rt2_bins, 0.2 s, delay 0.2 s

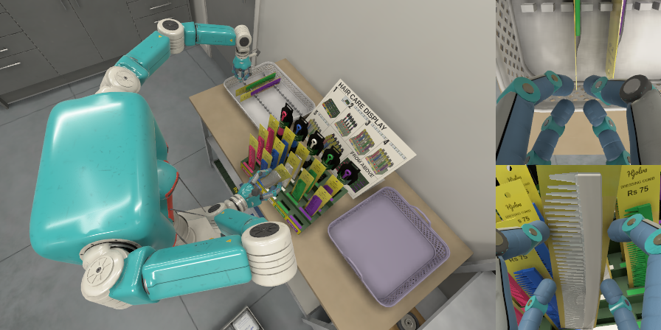R 453 -55 240, 89 45 -11, 13 -47 -87, 61, tips 0 -38 123, 38 0 123, 0 37 123, -37 0 123. L 493 562 118, 0 -3 -100, 90 -43 1, 16, tips 0 15 123, 14 0 123, 0 -14 123, -15 0 123. Base. Camera 276 -353 981, 14 44 -89, 97 -23 4

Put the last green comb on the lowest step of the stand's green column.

0 141 134 122 125 126 127 161 128 128 128 128 127 128 128 128 127 128 127 128 128 127 127 128 128 128 223 128 128 128 128 128 128 128 128 128 128 128 128 128 128 128
